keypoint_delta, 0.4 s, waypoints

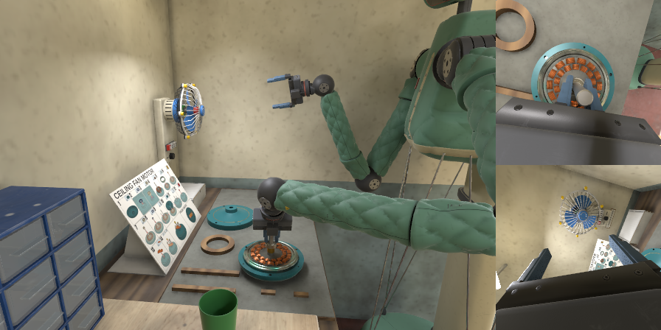R 105 56 1300, -97 16 19, 23 90 37, 110. L 72 475 840, 2 89 46, 100 0 -5, 21. Base. Camera 1403, 0 27 96, 100 0 0

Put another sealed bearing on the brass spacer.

R496501500501500499501500499 L498495498500500500500500500 B500500500
